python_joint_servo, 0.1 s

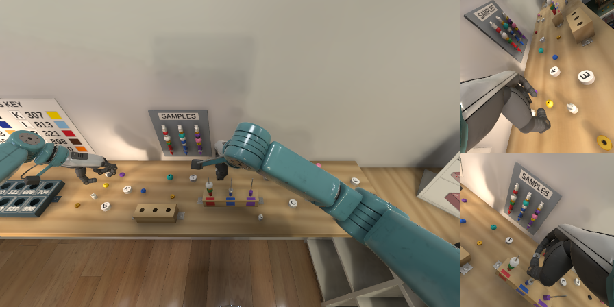R joints 56 11 -59 110 24 -96 67, 464 34 145, -2 20 -98, 99 11 0, 3, tips 18 33 106, 18 58 108, 6 45 66. L joints 59 51 -51 43 106 -73 -84, 526 456 27, 0 0 -100, -50 87 0, 18, tips 17 -24 106, 17 -70 108, 6 -43 74. Torso joints 350. Base. Head 0 45. Camera 135 0 548, 71 0 -71, 0 -100 0
right.servo_j([0.978, 0.185, -1.029, 1.921, 0.417, -1.672, 1.165])
right.gripper.move(0.003)
right.move_thumb(0.018, 0.033, 0.106)
right.move_index(0.018, 0.058, 0.108)
right.move_middle(0.006, 0.045, 0.066)
left.servo_j([1.026, 0.894, -0.888, 0.748, 1.851, -1.268, -1.460])
left.gripper.move(0.018)
left.move_thumb(0.017, -0.024, 0.106)
left.move_index(0.017, -0.070, 0.108)
left.move_middle(0.006, -0.043, 0.074)
torso.move(0.350)
base.move(0.000, 0.000, 0.000)
head.move(0.000, 0.785)

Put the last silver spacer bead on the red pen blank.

right.servo_j([0.988, 0.141, -1.056, 1.893, 0.427, -1.643, 1.149])
right.gripper.move(0.000)
right.move_thumb(0.018, 0.034, 0.105)
right.move_index(0.020, 0.054, 0.106)
right.move_middle(0.006, 0.045, 0.065)
left.servo_j([1.024, 0.895, -0.887, 0.749, 1.851, -1.267, -1.459])
left.gripper.move(0.019)
